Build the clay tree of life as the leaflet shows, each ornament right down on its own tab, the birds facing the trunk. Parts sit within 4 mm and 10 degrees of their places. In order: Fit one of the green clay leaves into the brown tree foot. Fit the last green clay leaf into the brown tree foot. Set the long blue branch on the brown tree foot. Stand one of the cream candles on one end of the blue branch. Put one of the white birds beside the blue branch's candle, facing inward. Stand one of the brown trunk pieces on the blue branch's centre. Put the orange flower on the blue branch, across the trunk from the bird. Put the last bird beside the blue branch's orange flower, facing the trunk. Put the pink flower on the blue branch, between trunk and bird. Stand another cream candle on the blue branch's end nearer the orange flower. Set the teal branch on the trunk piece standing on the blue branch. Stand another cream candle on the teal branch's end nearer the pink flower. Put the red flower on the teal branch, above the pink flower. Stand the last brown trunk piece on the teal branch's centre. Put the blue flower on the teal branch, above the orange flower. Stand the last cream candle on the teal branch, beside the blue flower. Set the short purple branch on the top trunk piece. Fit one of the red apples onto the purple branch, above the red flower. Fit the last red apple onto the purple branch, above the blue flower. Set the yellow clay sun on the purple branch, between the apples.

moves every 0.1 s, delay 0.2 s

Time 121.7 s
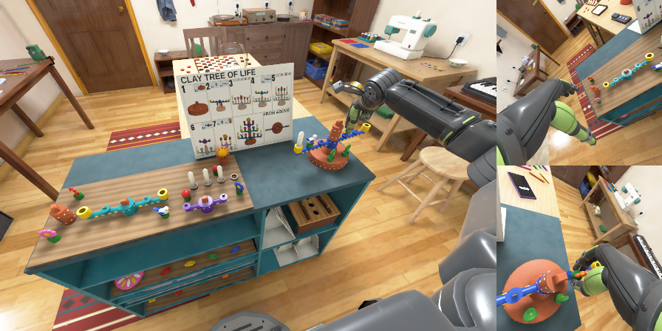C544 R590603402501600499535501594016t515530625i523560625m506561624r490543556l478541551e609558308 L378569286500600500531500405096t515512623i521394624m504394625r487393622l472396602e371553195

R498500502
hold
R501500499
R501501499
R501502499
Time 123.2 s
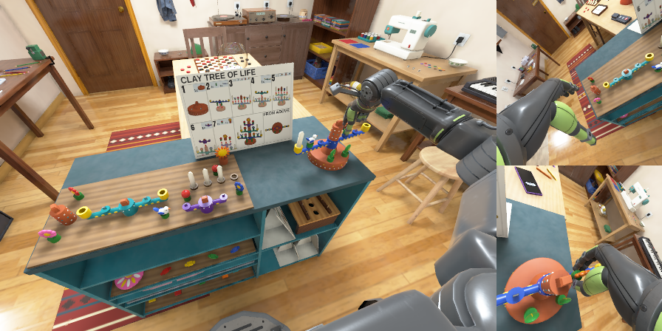C544 R589606403501600495531505595016t515530625i523560625m507562625r490543556l478541551e606558310 L378569286500600500531500405096t515512623i521394624m504394625r487393622l472396602e371553195

R500503499t501512496i499496499
R500502499500501500500t501511497
hold
hold
Rt501508498i500498499m499495498
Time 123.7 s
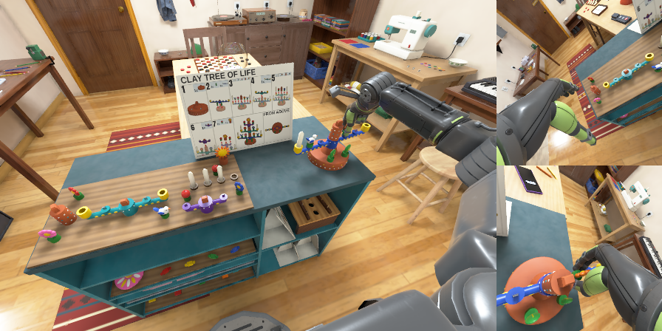C544 R589607403501600495532505595016t515531624i523560625m507562625r490543556l478541551e606559310 L378569286500600500531500405096t515512623i521394624m504394625r487393622l472396602e371553195

Rt500502500i500499500m500499500
Rt500499500i500501500m500501500
Rt500497500i500503500m501503500
Rt500495500i500506500m500505500r500500501
Rt500494500i500509500m500507500r500499502l501498503
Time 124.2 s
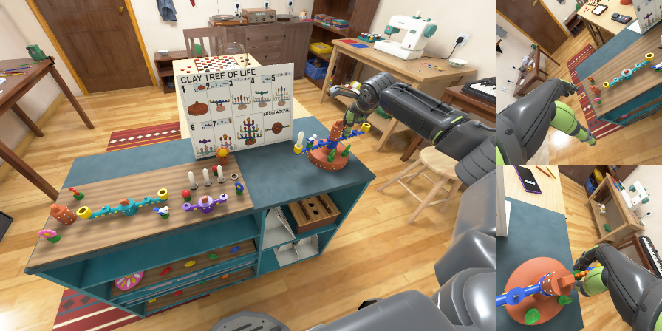C544 R589607403501600495532505595018t514529625i524561625m507563625r490543556l478541551e606559310 L378569286500600500531500405096t515512623i521394624m504394625r487393622l472396602e371553195

Ri500506500r500498506l501498505
Rt500498499m500502500r500499504l500499504
Rr500497504l500500502
Rt501501500r500498504l500500502
hold
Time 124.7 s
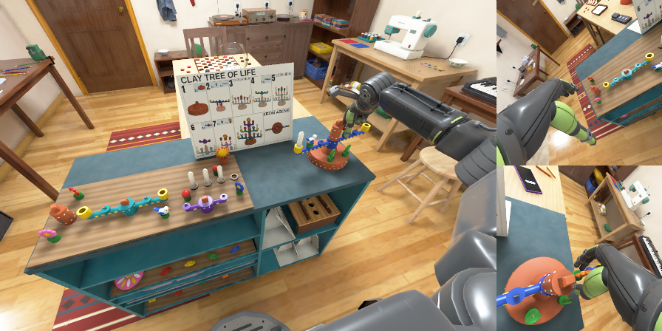C544 R589608403501600495532505595032t514523624i524570625m507570625r490541561l478540555e606559310 L378569286500600500531500405096t515512623i521394624m504394625r487393622l472396602e371553195

hold
Rr500501502l500500502
R500494499t500492500i500508500m500508500
R500477499t500491500i500509500m500509500
R498459498500499500500l501500501
R491448494500497500500e499483502 Le500500501
